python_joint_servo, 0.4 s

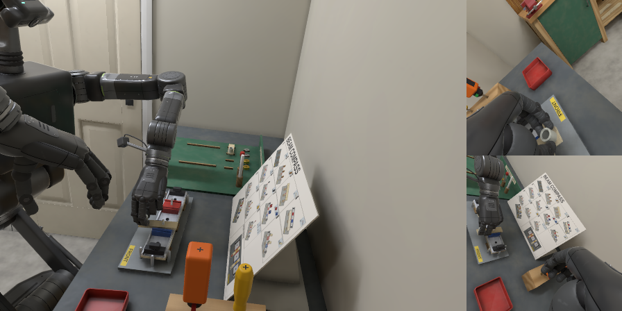R joints 108 57 -69 72 107 -92 -28, 518 -352 312, 0 0 -100, 64 77 0, 64, tips 14 7 124, 21 86 126, 4 87 126, -13 87 122, -27 89 109. L joints 101 19 -102 91 101 -42 -10, 474 -72 73, 3 -1 -100, -21 98 -2, 12, tips 15 -32 124, 24 -61 125, 6 -58 125, -10 -43 56, -22 -42 51. Torso joints 266. Base. Camera 846 -651 593, -23 87 -43, 94 31 11
right.servo_j([1.890, 0.997, -1.206, 1.256, 1.876, -1.606, -0.496])
right.gripper.move(0.064)
right.move_thumb(0.014, 0.007, 0.124)
right.move_index(0.021, 0.086, 0.126)
right.move_middle(0.004, 0.087, 0.126)
right.move_ring(-0.013, 0.087, 0.122)
right.move_little(-0.027, 0.089, 0.109)
left.servo_j([1.755, 0.338, -1.785, 1.596, 1.764, -0.730, -0.177])
left.gripper.move(0.012)
left.move_thumb(0.015, -0.032, 0.124)
left.move_index(0.024, -0.061, 0.125)
left.move_middle(0.006, -0.058, 0.125)
left.move_ring(-0.010, -0.043, 0.056)
left.move_little(-0.022, -0.042, 0.051)
torso.move(0.266)
base.move(0.000, 0.000, 0.000)

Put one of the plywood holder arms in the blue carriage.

right.move_thumb(0.015, 0.007, 0.124)
right.move_middle(0.004, 0.087, 0.125)
right.move_ring(-0.013, 0.087, 0.121)
left.servo_j([1.756, 0.338, -1.783, 1.595, 1.767, -0.733, -0.178])
left.gripper.move(0.018)
left.move_thumb(0.015, -0.029, 0.124)
left.move_index(0.024, -0.064, 0.125)
left.move_middle(0.006, -0.062, 0.125)
left.move_little(-0.021, -0.042, 0.051)
